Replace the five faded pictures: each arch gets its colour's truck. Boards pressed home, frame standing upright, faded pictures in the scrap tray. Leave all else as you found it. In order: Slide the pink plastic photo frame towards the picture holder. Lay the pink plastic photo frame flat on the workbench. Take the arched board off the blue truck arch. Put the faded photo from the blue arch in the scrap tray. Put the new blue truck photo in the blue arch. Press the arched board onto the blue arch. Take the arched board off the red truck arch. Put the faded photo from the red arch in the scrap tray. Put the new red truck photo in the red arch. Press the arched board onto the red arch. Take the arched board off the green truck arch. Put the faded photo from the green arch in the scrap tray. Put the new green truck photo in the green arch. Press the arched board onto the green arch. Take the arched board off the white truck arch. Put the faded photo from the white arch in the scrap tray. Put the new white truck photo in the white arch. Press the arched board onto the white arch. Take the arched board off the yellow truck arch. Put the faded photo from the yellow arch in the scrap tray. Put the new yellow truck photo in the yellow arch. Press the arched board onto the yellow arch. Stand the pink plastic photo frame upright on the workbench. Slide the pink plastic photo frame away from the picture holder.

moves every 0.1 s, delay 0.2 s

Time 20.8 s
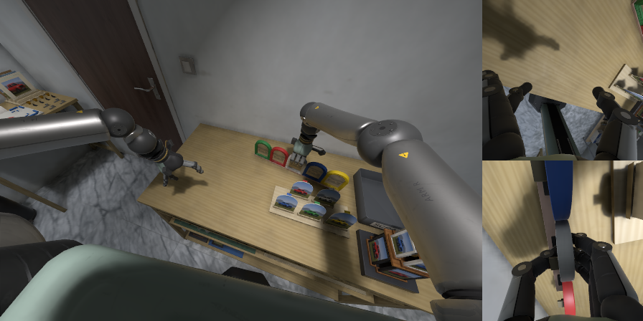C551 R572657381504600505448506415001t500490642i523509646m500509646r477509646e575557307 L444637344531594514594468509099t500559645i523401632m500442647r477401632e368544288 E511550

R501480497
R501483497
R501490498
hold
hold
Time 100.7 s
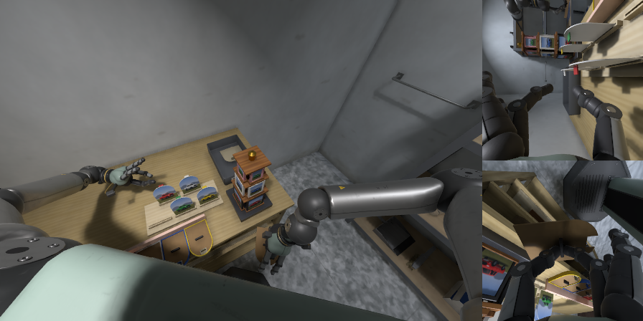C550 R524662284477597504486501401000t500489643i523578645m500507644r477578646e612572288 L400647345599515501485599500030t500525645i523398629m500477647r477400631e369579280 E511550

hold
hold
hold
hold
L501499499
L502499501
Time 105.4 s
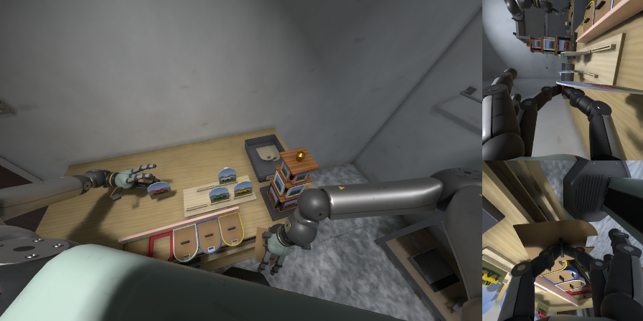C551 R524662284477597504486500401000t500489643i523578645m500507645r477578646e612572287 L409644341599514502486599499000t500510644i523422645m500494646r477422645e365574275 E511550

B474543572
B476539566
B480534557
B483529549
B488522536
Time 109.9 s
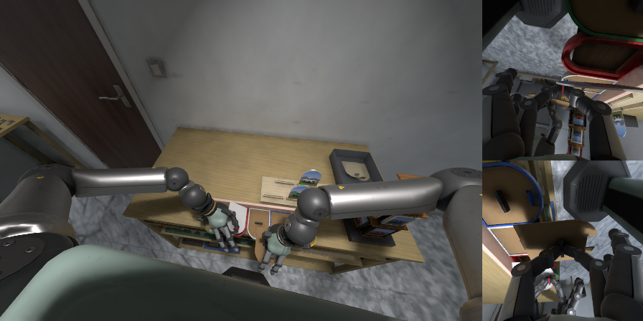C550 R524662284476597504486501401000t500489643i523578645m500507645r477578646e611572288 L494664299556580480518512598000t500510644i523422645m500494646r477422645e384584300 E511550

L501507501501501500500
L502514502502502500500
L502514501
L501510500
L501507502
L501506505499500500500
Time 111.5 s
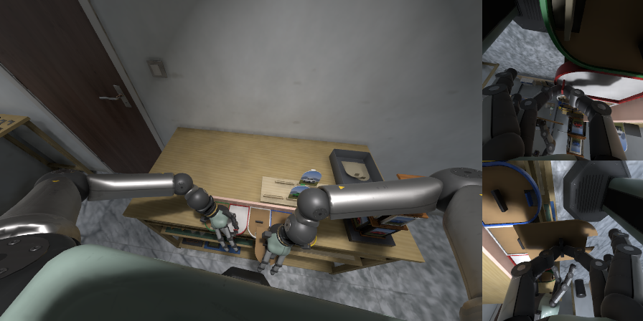C550 R524662284476597504486501401000t500489643i523578645m500507645r477578646e611572288 L493677302556580478520513597000t500509644i523422645m500494646r477422645e387589300 E511550

hold
L498503496t500497499m500506498
L498502496t500499500m500501500
Lt500501500m500499500
Lm500499500
Lt500501500m500498500
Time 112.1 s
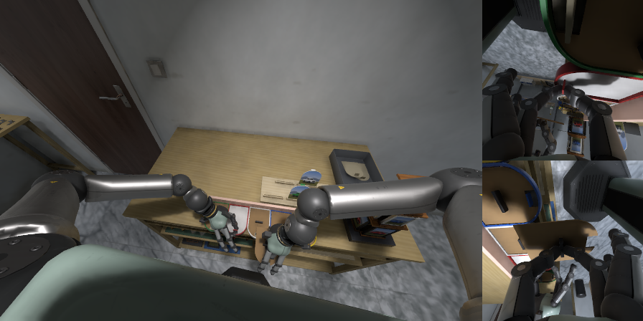C550 R524662284476597504486500401000t500489643i523578645m500507645r477578646e611572288 L493677301557580479520512597000t500510644i523422645m500494646r477422645e386589299 E511550

Lt500502500m500498500
Lt500506500i500498499m500493500r500498499
Lt500511501i500488494m500486501r500487493
Lt500517501i500483491m500480501r500486492
R499500501 L499500497t500520501i500484490m500477502r500486492
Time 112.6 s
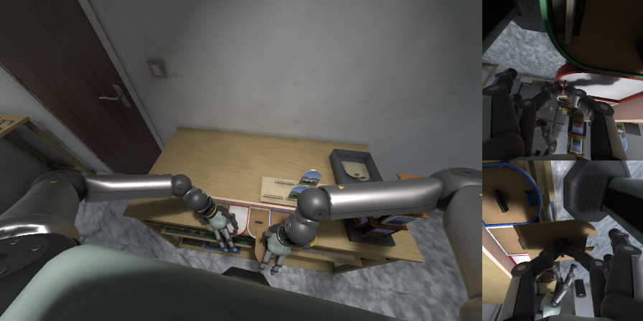C550 R524662284476597504486501401000t500489643i523578645m500507645r477578646e611572288 L493677301556580479520512597002t500512643i523422645m500493645r477421645e386589299 E511550

R491501508 L499494497t500519501i500487491m500476502r500487491
R482501516499500501500 L497487500t500516501i500490492m500488502r500489491
R473501524497500502500 L487481507502500502500t500504501m500501501r500494494
R468501530497499503500 L473481513504499505500t500495501m500507501r500496496
R466500532497499503500 L461486518505499507500t500491500m500507500
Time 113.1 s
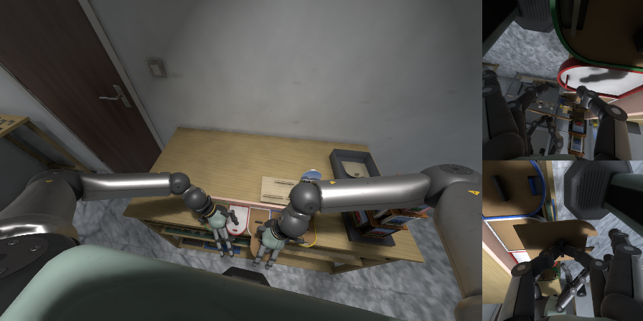C550 R518662289476597503485499401000t500489643i523578645m500507645r477578646e607572291 L491673301556580479520512597047t500533644i523400632m500469646r477401633e385587299 E511550

R465500533497500503500 L454491522507499509500i500499499r500493494
R466503533497500503500 L452493524508499511500
R468507531497500503500e468502513 L453494524507499510500r500496496e486478491
R476513523498500502500 L459495521505499508500t500499500m500501500
R486516514499500501500t500512494m500479488 L470496515503499505500
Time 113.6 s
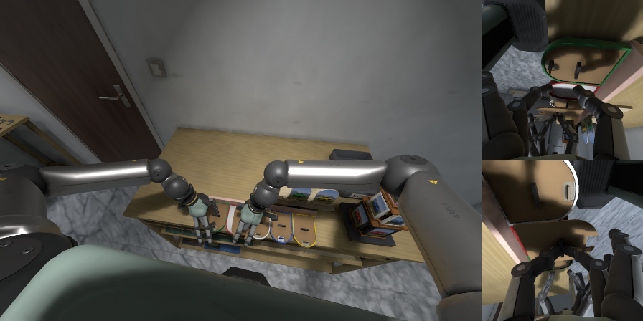C550 R500664307470595496487491401000t500489643i523578645m500507645r477578646e593574299 L469668313543590490516503599032t500526645i523398630m500476647r477398629e376576294 E511550

R494511505t500515492m500475485 L485497507
R499503501t500511495i500499500m500482490r500499500 L496498501501500501500
L501499499
hold
R501500499r500501499
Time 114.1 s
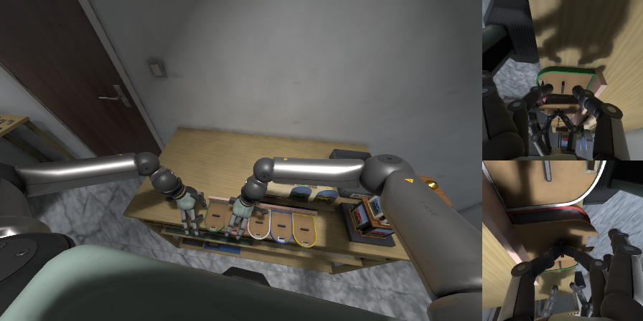C550 R494669313469595494487489401000t500489643i523577646m500507645r477577646e584577301 L457667319537593495515500599031t500525645i523398629m500477647r477398629e371570290 E511550

R503505501500500501500
R504511502500501501500
R504512501
R503509500
R503505500
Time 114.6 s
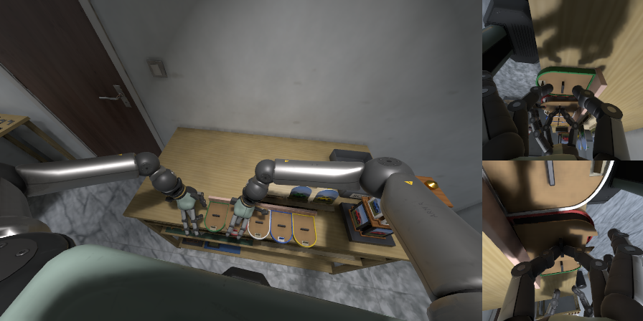C551 R495673314469595494486489402000t500489643i523577645m500507645r477577645e584578300 L457667319537593495515500599031t500525645i523398629m500477647r477398629e371570290 E511550

R504502501
R504501502
R503500502501500499500
R502501500502500497500
R500503499503500495500
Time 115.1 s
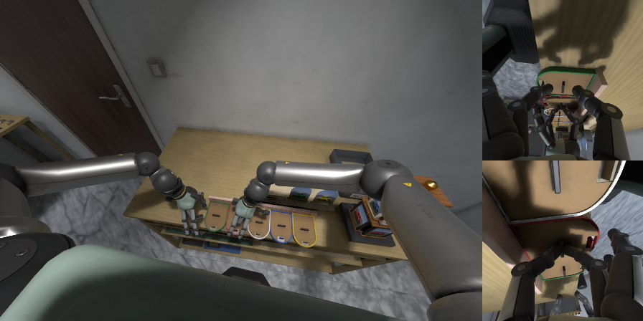C550 R496675315469595494486489402000t500489643i523577645m500507645r477577645e585580300 L457667319537593495515500599031t500525645i523398629m500477647r477398629e371570290 E511550

R499503498502500495500
R498502498502500496500
R499503498
R499506497t500512495i500501500m500479489
R500508497t500515493m500475485
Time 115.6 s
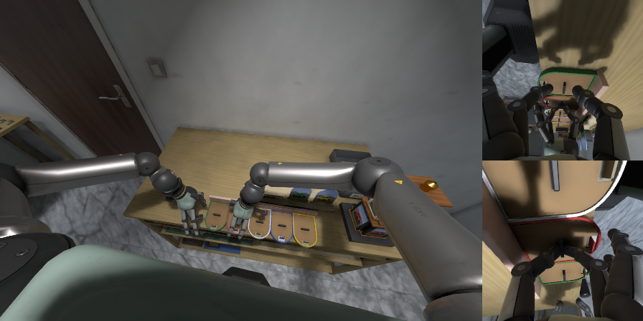C550 R496676315476597498485494401000t500489643i523577645m500507645r477577645e580579301 L457667319537593495515500599031t500525645i523398629m500477647r477398629e372570290 E511550

R500510497t500518491m500471481
Rt500520489m500467478
Rt500523487m500463474
Rt500525485m500460470
hold
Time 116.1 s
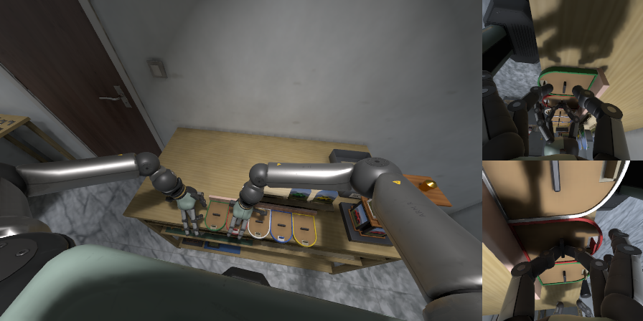C550 R495677316476597499485495401000t500491642i523578645m500507644r477577645e579580302 L457667319537593495515500599031t500525645i523398629m500477647r477398629e371570291 E511550

R500508497t500519490m500468479
R500503497t500507497m500488495 L502500499
R500499497t500499500m500500501 L503500499500501500500
R500498497m500501500
Rt500500499
Rt500500499m500501499
R500498498t500498500i500502499m500503500r500502499
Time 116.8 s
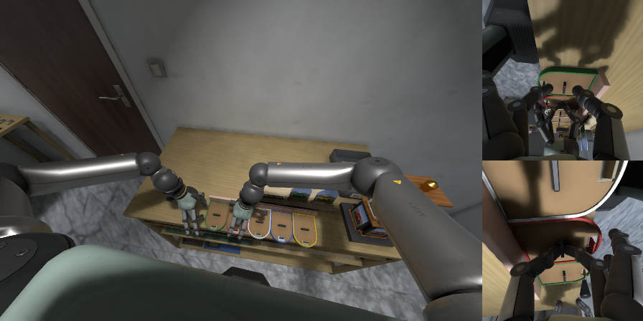C551 R496677315476597498485494401003t500488642i523578645m500509645r477577645e580579301 L458667319537593494516500599031t500525645i523398629m500477647r477398629e372570290 E511550

R500492498t500492501i500509495m500510501r500509495
R498485499t500487502i500514492m500511501r500514493
R488482501t500488502i500517489m500509501r500518490
R475482503t500493502i500513491m500505501r500513492
R462487505501500500500t500498501i500511491m500503501r500511492
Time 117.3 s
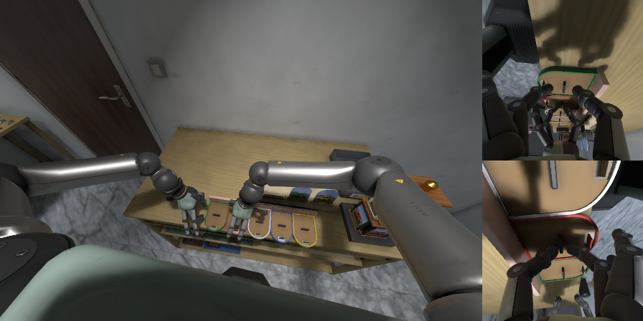C550 R495674314476597498485494401016t500482643i523585642m500516645r477584641e580578302 L458667319537593494516500599031t500525645i523398629m500477647r477398629e372570291 E511550

R455492506i500508494
R459495505501500500500r500507494
R468496504i500503498r500504496
R484497501r500502498
R496498499
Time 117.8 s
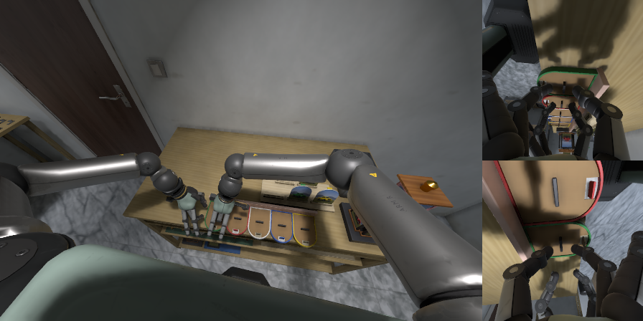C551 R476668317476597499486495401028t500476645i523602630m500521646r477601631e562576305 L458667319537593494516500599031t500525645i523398629m500477647r477398629e372570290 E511550

hold
hold
R501509500t500501500m500498500 L501508499
R501518500501500501500t500504500m500495500 L500516499
R501519500 L501517499
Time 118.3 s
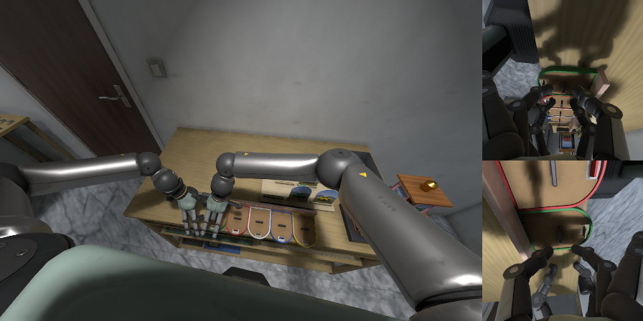C551 R471667318476597499486495401028t500476645i523603629m500522647r477602629e558576305 L458667319537593494516500599031t500525645i523398629m500477647r477398629e372570291 E511550

R502515500t500504500m500495500 L501515499501500501500
R502512499t500504500 L502513499
R501508499t500500501m500499500 L501512498
R501504499t500506499i500499501m500490497r500498502 L500509499500499500500
Rt500511496i500496504m500481492r500494505 L500509498
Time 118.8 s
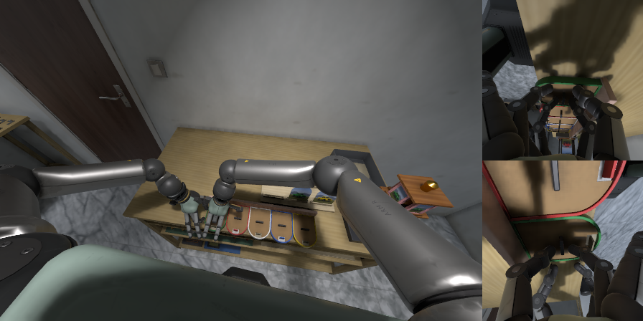C551 R472676318475597500486496401018t500480644i523603629m500516647r477602629e557581304 L459676319536593495516499599031t500525645i523398629m500477647r477398629e374575292 E511550

Rt500515494i500492506m500476489 Lt500499500m500503500r500500501
Rt500500501i500501499m500506502r500502498 L500509498t500495499i500503503m500510498r500503503
Rm500511504 Lt500490497i500506505m500517495r500505505
R501501500t500494504m500512504 Lt500486496m500522493r500506505
Rt500493503m500503502 Lt500490498i500506505m500513496r500506505
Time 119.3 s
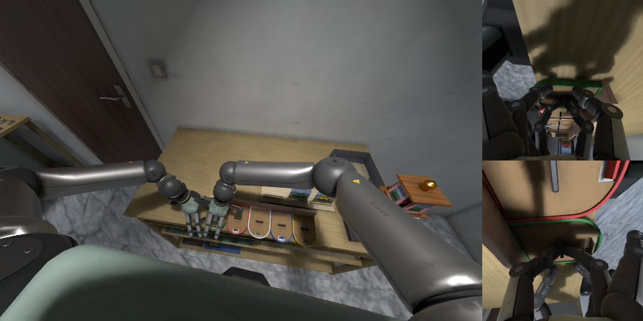C550 R471677319475597500486496401002t500488642i523597634m500507644r477598633e557581304 L459677320537593496516498599029t500524644i523398630m500477645r477398629e374575293 E511550

Rt500494503m500498501 Lt500507504i500495496m500487505r500496496
R501501499t500494502 Lt500512505r500494495
Rm500496500 Lt500515506
R501501500m500495500 Lt500515505m500487503
Rm500495500 Lt500515505m500487504
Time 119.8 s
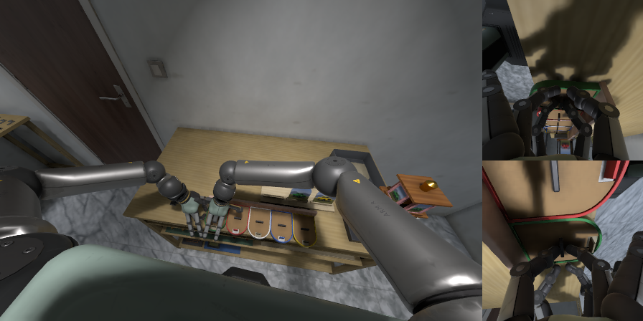C550 R471677319475597500486496401008t500487643i523602629m500512647r477603629e557581304 L458677320537593496515498599011t500517642i523400631m500488643r477400631e374575292 E511550

R501500500m500495500 L501500501500500500500t500515505m500487504
Rm500495500 Lt500517505m500486504
Rt500501500i500499501m500495498r500499501 Lt500513503m500489502
Ri500496503r500495505 Lt500509502
Rt500502500i500495504m500495497r500494505 Lt500506501
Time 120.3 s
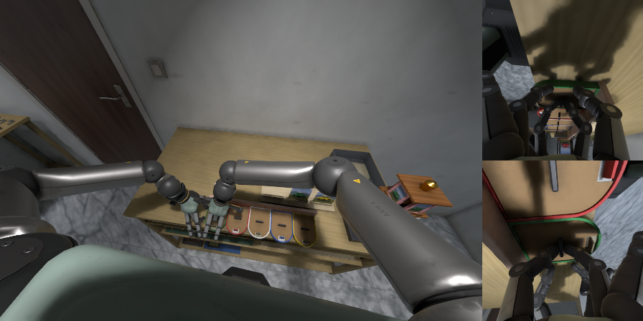C550 R471676319475597500486496401006t500485644i523602629m500508647r477603629e557581304 L458676320537593497515497599033t500527646i523398630m500477646r477397629e374575291 E511550

Rt500511496i500495504m500482490r500494505 Lt500504501m500496502
R501500500t500522489i500494505m500466477r500495504 Lt500503500m500498501
Rt500530483i500494505m500457465r500494505 Lt500501500m500499501
R501500500t500527484i500493505m500459466r500493505 Lt500499500m500500501
Rt500522489i500493505m500465475r500493505 Lt500498500
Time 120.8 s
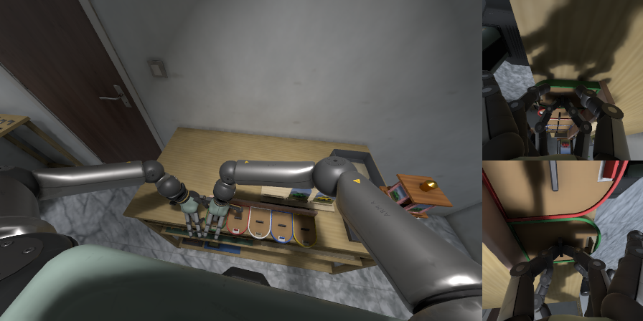C550 R472677319475597500486496401000t500488643i523597634m500506646r477596634e557581304 L458676320537593497515498599041t500531647i523398630m500473647r477397629e374575291 E511550

Rt500516492i500493504m500472482r500493504 Lt500497499m500501501
R501499499t500510496i500493504m500479489r500494504 Lt500495499m500502501
R501498499m500479488r500495503 Lt500495498
R500497499t500511495i500494503r500496502 Lt500495498m500502500
R500495499r500499500 Lt500496499m500502500
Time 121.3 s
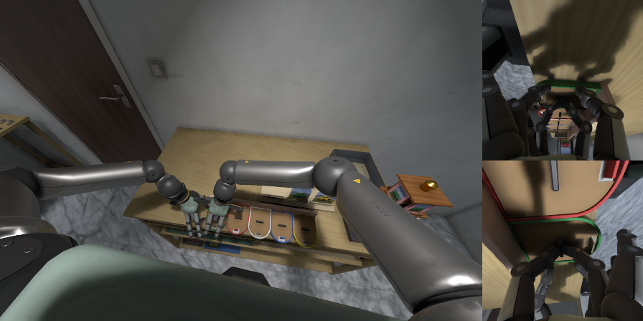C550 R472677319475597500486496401000t500488643i523586641m500505646r477587641e557581304 L458676320537593496515498599038t500530646i523398630m500474647r477397629e374575292 E511550

R500492499t500514493i500496502m500476485r500499500 Lt500498500m500503500
R501491499t500516492i500496502m500473483r500498501
R501491499t500512495m500479488r500496502 Lm500503500
R501490500 Lm500503500
R501491500 Lm500503500
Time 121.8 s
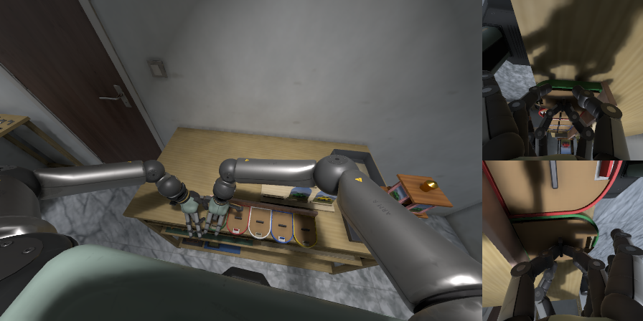C550 R472674319475597500486496401000t500488643i523580644m500505646r477583643e558580304 L458677320537593495515499599032t500525645i523398630m500475647r477397629e374575292 E511550

R501495499r500498501 Lm500504500
hold
hold
R506491491 L501490499m500504500
R512483481 L502480498
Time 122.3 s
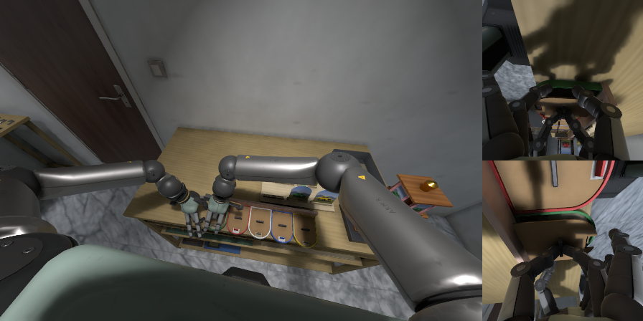C550 R472671319475597500486496401000t500488644i523578645m500505646r477579645e558578305 L458677320537593495515499599031t500525645i523398630m500476647r477397629e374575292 E511550

R521481468 L507481491500500502500m500500499
R528483457501501500500 L514490484498501503500m500498500
R530484453502501500500t500514494m500477487 L520494477496502504500
R530485453502500500500t500517492m500473483 L523494474495502506500
R530485453501500499500t500520490m500469479 L521495476496502505500
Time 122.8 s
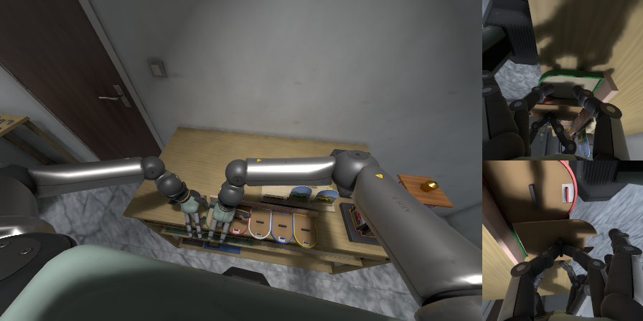C551 R480664306475597501485497401000t500488644i523578645m500505646r477579645e569577304 L461671316535593494516500599028t500525645i523398630m500479646r477397629e374574292 E511550

R528485455501500499500t500523487m500465474e515486501 L516496481498501503500
R524488461t500525485m500461470e508478504 L508498489
R518491470t500528483m500458466e504485502 L502499496499500501500
R511494482500500500500t500525485i500499500m500461469e504494500
Rt500520489i500498501m500467477r500498501 L501499499500500500500
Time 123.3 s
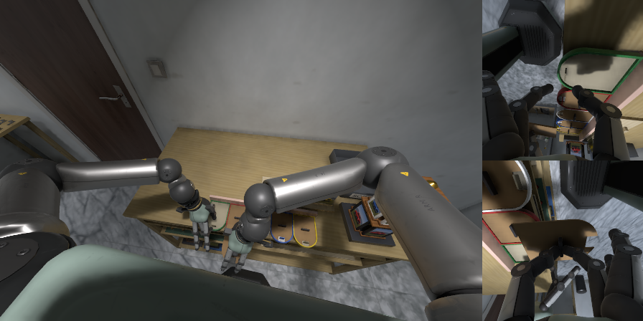C550 R494656283475597504484500401000t500488643i523578645m500505646r477579645e579571304 L469668306528595488518507598030t500525645i523398630m500478647r477397629e380578299 E511550

Rt500514493i500496501m500474484r500497501
Rt500511495m500479488r500498501
Ri500499500r500499500
Ri500502499
R500500498
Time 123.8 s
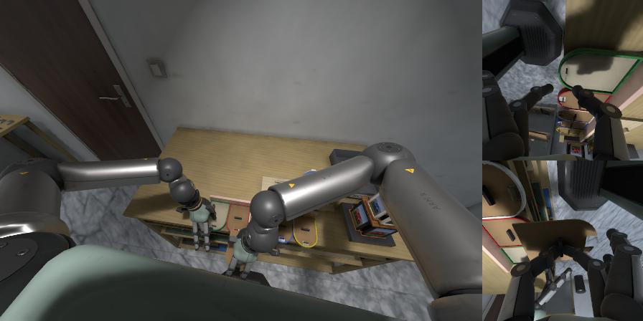C550 R497654278475597504484500401000t500488643i523574646m500505646r477577646e580570304 L469668306528595488518507598030t500525645i523398630m500478647r477397629e381578300 E511550

L501500498
hold
hold
L501499499
hold
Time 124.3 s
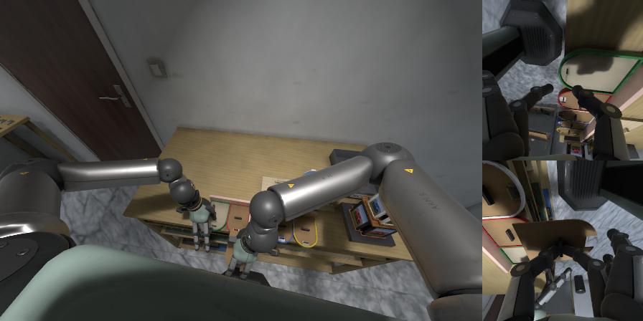C550 R497655278475597504484500401000t500488643i523576646m500505646r477577646e580570304 L470669305528595488518507598030t500525645i523398630m500478647r477397629e381578300 E511550

L501503500t500496500m500503500
L501511501500501499500t500494500m500505500
L501515501499502499500
L501515500t500494500m500505500
L501512500t500495500m500505500
L501509499t500495500m500505500
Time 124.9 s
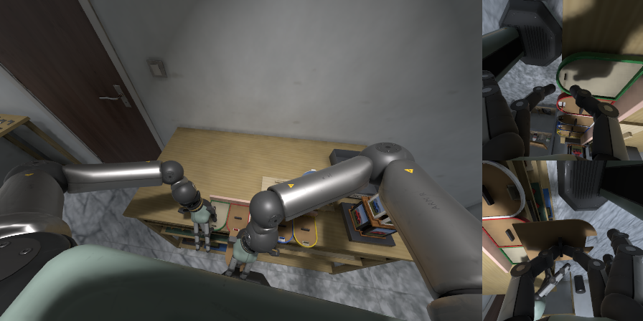C550 R497655278475597504484500401000t500488643i523576646m500505646r477577646e580570304 L470673306529595486520508598021t500520645i523398630m500482647r477397629e382580299 E511550

L501505499500500500500t500495500m500505500
Lt500495500
Lt500495500m500504501
Lt500495500m500504501
Lt500495500
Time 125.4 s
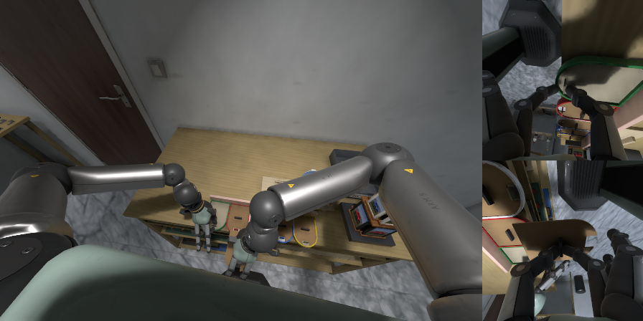C550 R497655279475597504484500401000t500488643i523576646m500505646r477577646e580570305 L470676306529595486520509598009t500513645i523398630m500487646r477397629e383582300 E511550

Lt500499500m500505500
Lm500506500
hold
L501501500m500506500
L501497501m500507499
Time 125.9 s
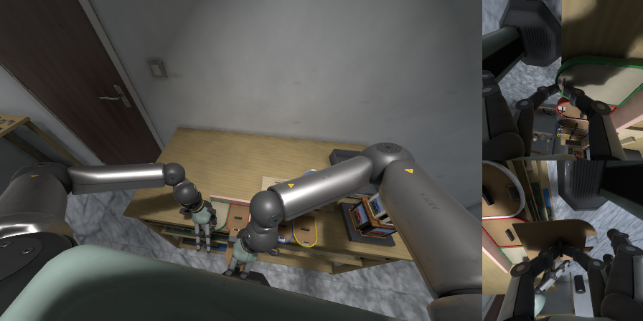C550 R497655279475597504484500401000t500488643i523576646m500505646r477577646e580570305 L470676306529595485520509598006t500511645i523398630m500487647r477397629e383581300 E511550

L501492501m500507499
L501487499t500496499m500505498
L500484498t500488495i500502501m500514493r500502502
L500482498t500481490i500505504m500524485r500506505
L501486499t500478488i500507506m500529482r500508506
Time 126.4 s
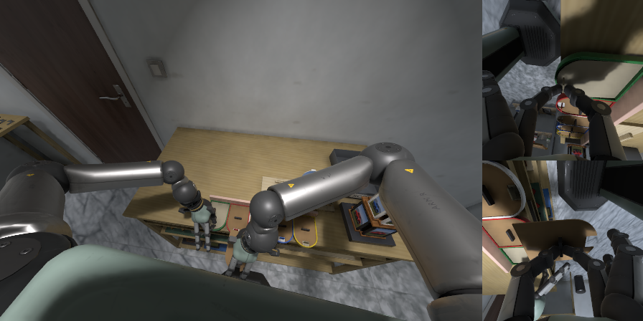C551 R497655278475597504484500401000t500488643i523576646m500505646r477577646e580570304 L470672306529595486520508598000t500511645i523398630m500493647r477397629e382580299 E511550

L501493500i500506505r500507506
Li500505503r500506505
Li500504503r500507505
Li500503502
L501494497i500505503
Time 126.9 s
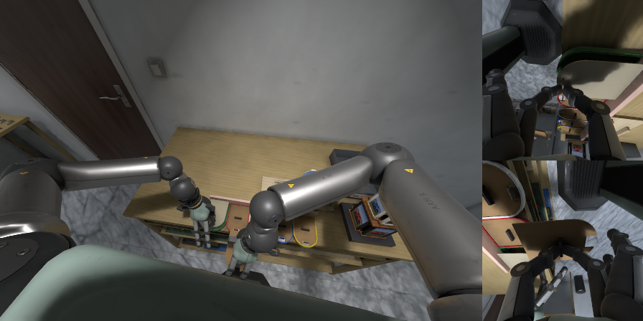C550 R497655278475597504484500401000t500488643i523576646m500505646r477577646e580570304 L470668307529595486520508598000t500508644i523409638m500494646r477406636e381578300 E511550

L500484497i500503502r500504503e498490502
L501476504i500502501r500505503
Ri500501500m500480489r500501499 L502473517500498500500i500502501r500504502
L503477531500495500500r500500499
L505483545501492500500i500503501r500501500
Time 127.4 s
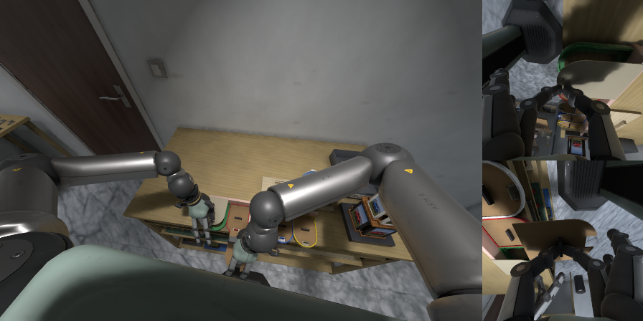C550 R497655278475597504484500401000t500488643i523576646m500505646r477577646e580570304 L470661308529595486519508598000t500508644i523413641m500494646r477414642e381575301 E511550

L505488552501489500500i500503501r500503502
L505490552501488500500i500503502r500506503
L505489553501488500500i500505502
L505489553501489500500r500502501
L505489552501489501500i500502501r500502501e519493518
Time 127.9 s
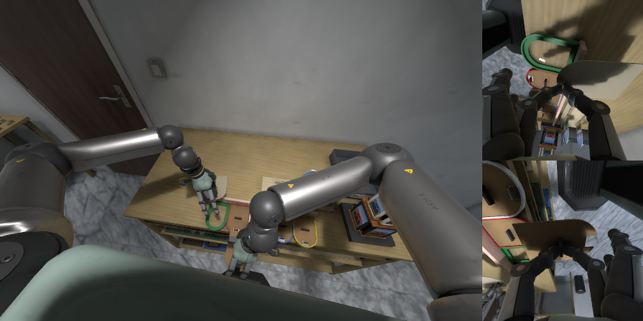C551 R497655278475597504484500401000t500488643i523577645m500505646r477577645e580570304 L472653334531595493502507600000t500508644i523417643m500494646r477419644e385572306 E511550

L505490552501488501500i500502501
L505489552501488500500
L505490551502489500500
L505489553502488500500
L505490552501488501500
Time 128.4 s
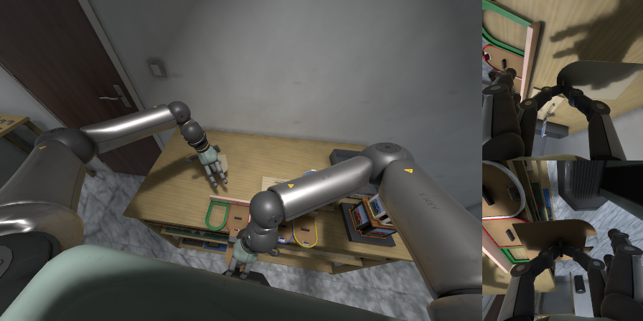C551 R497655278475597504484500401000t500488643i523577645m500505646r477577645e580570304 L474648363532595500480507598000t500508644i523422645m500494646r477421645e395569315 E511550

L506489553501489501500
L506490551502490500500
L505490547502491500500
L504492539
L502494525
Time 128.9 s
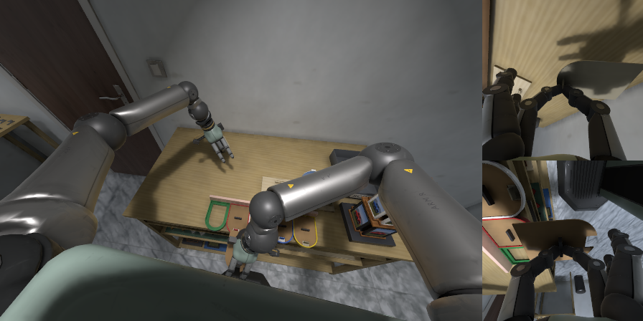C551 R497655278475597504484500401000t500488643i523577645m500505646r477577645e580570304 L476643393531595508461505592000t500508644i523422645m500494646r477422645e413565325 E511550

L501496511
hold
hold
hold
hold
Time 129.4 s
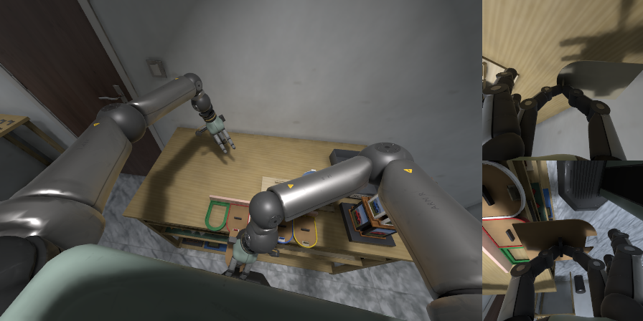C551 R497655278475597504484500401000t500488643i523577645m500505646r477577645e579570304 L477641402530595509459504591000t500508644i523422645m500494646r477422645e426561329 E511550

B501498497
B504491488
B509481475
B514471461
B518462450
